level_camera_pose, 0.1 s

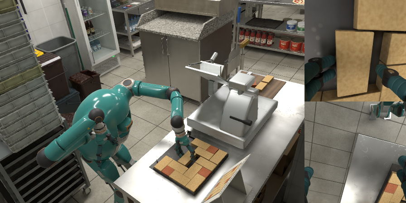R -334 929 957, 0 100 0, 41 0 91, 126, tips 0 -75 146, 12 74 147, -12 74 147. L 69 1149 1102, 16 97 -19, 71 -25 -66, 62, tips 0 41 146, 12 -38 146, -12 -39 146. Base. Camera 1190, -6 56 83, 99 12 0
R417732489500600500541500591126t500500500i500500500m500500500 L517787526516597481571475434062t500500500i500500500m500500500 B500500500

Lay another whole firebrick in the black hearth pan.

L519787523519596482571474435062t500501500
